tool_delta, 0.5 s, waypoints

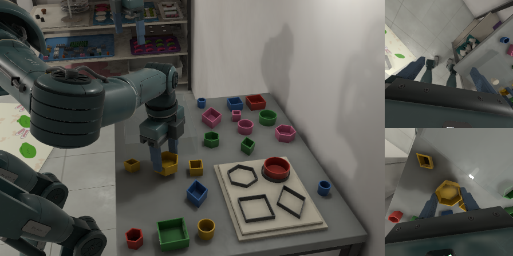R -63 564 670, 2 100 -1, 51 0 86, 55. L -190 424 1082, 0 100 0, 65 0 -76, 110. Base. Camera 612, 0 58 81, 100 0 0

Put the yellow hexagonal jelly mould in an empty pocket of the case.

R423529479500501490497 L500500500 B500500500
